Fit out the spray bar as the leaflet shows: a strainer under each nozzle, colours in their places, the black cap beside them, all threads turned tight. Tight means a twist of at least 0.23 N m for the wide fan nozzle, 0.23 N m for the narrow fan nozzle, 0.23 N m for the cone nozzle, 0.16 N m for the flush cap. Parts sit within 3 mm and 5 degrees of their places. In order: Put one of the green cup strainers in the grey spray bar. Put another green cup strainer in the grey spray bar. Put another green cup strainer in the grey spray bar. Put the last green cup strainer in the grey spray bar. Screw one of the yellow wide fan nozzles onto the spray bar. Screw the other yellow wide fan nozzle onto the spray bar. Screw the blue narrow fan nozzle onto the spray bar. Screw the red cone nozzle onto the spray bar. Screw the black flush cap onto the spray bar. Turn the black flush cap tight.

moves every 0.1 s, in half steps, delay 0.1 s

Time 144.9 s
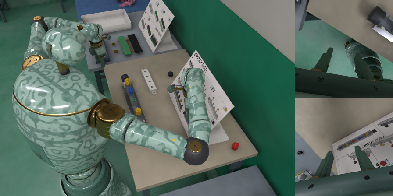C547 R543719416500600500519500598052e532678343 L427726526500600500557500418052e355665535

R538526405500600500500
R542528405500600500500
R545530409500600500500
R556534420500600500500
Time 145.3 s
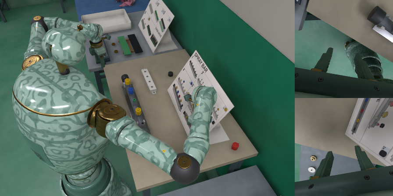C547 R552725396500600501580500559052e521674328 L427726526500600500557500418052e355665535

R569536435498600500500e487504485
R582538454498600500500e509514509
R590540477500596500500
R596540498500582498500
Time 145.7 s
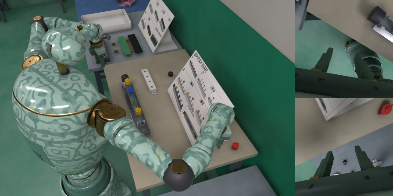C547 R567733384499600500599501490052e522676330 L427726526500600500557500418052e355666535

R597538512498560498500
R595538522498532498500
R594538528
R581536539500500498500
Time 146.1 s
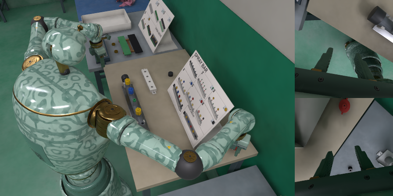C547 R588742387499600500589501454052e532682344 L427726526500600500557500418052e355666535

R564532547e539520587
R542524553
R522514554
R508512549
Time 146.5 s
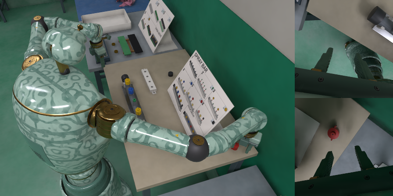C547 R600748396499600500588501453052e539686360 L427726526500600500557500418052e355665535

R503508540
R500504524
R499500510
hold
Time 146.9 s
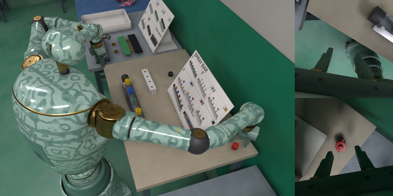C547 R600750403500600500589500454052e539687364 L427726526500600500557500418052e355665535

hold
hold
R496510504
R491524507
R493538507
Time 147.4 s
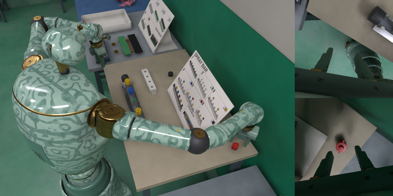C547 R600752404500600500589500454052e539688364 L427726526500600500557500418052e355665535

R496546504
R498538502
R498524500500500500460
R498510500500502500460
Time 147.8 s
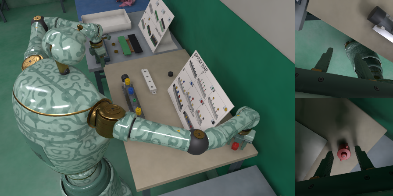C547 R599760404500600500589500454052e539691366 L427726526500600500557500418052e355665535

R500502500500500500460
R500500500500500500490
R500496498500500500490
R500478498500500500490
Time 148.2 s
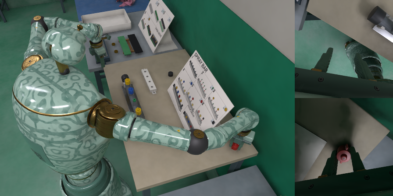C547 R599761404500600500589500454029e539691366 L427726526500600500557500418052e355665535

R499458490
R498452456
R492458423
R462460421
